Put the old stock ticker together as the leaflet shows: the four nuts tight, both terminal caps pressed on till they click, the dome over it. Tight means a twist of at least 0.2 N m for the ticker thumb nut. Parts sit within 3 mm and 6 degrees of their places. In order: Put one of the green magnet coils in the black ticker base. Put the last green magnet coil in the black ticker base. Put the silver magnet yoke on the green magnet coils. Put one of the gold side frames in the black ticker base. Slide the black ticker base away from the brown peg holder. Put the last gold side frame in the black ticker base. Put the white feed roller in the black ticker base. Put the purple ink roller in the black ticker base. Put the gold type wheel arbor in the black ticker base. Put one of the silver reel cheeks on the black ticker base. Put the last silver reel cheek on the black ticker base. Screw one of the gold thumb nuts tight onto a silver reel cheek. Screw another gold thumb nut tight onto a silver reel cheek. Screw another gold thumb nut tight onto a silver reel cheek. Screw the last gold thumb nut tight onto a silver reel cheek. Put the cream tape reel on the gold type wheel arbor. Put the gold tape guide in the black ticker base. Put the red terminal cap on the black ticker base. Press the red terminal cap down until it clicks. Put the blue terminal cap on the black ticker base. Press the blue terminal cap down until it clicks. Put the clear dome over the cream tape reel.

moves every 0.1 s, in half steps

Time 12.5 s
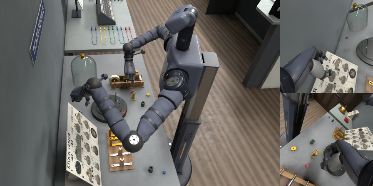C544 R503787578500600501523500403023t515520624i515574625m506543575r490540566l479539559e549731657 L436742480500600501584501445023t515479624i515427625m506456574r490459566l479461560e504722408

R565554435498474501500
R565554435499472498500
R565554435499472498500
R563554438500474500500
R559554442500478500500
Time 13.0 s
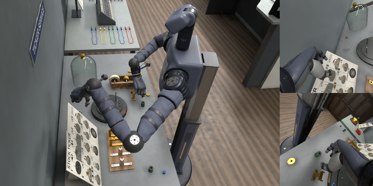C544 R520802561500600500547500412023t515520624i515574625m506543575r490540566l479539559e547747648 L436743479500600500584500445023t515479624i515427625m506456574r490459566l479461560e505722408

R542550459500484500500 L500500500
R522544480500492500500
R507530495
R502512499
hold
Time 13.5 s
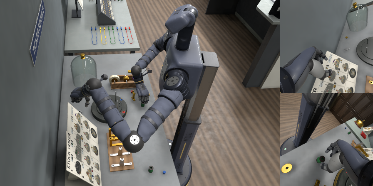C544 R525811556501600500552500414023t515520624i515574625m506543575r490540566l479539559e548753642 L436743479500600500584500445023t515479624i515427625m506456574r490459566l479461560e504722408

hold
hold
R498518501500498500500
R499536503
R499538503
R500528500
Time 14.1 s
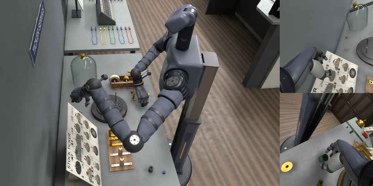C544 R524817557501600500552500415023t515520624i515574625m506543575r490540566l479539559e548755641 L436743479500600500584500445023t515479624i515427625m506456574r490459566l479461560e504722408

R500516500
R500506500501500502500
hold
Rt500503501i500498501
Rt500511501i500490501
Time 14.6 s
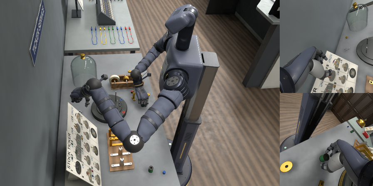C544 R524819556500600500552500415022t515521625i515573625m506543575r490540566l479539559e548755641 L436743479500600500584500445023t515479624i515427625m506456574r490459566l479461560e504722408

Rt500512500i500489500
Rt500502499i500496499
Rt500506498i500494498m500500499r500500499l500500499
Rt501512496i502488496m500500497r500500497l501500497
Rt501518495i502484495
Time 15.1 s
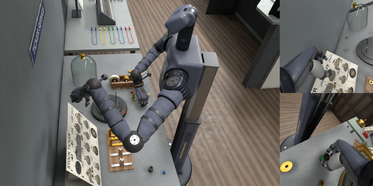C544 R524819557500600501552500415010t515529624i516565625m506544573r490540565l479539558e549755641 L436743479500600500584500445023t515479624i515427625m506456574r490459566l479461560e504722408

Rm500500497r500500497l501501497
Rm500500497r500500497l501500497
Rm500500497r500500497l500500498
Rm500500497r500500497l500500498
Rm500500497r500500497l500500498
